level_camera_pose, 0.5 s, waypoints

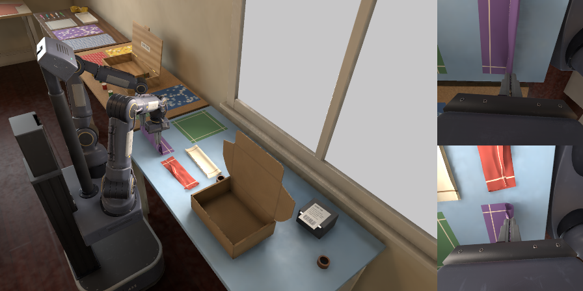R -274 992 1242, -6 100 -5, -82 -8 -56, 2. L -379 993 1397, -7 100 -5, -82 -8 -56, 2. Base. Camera 1070, 2 63 78, 100 -3 0
R431748560494600495418492444002 L405748599493600495418492444002 B500500500

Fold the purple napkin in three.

R435752563477596484421472446003 L409753602477596484421472446003
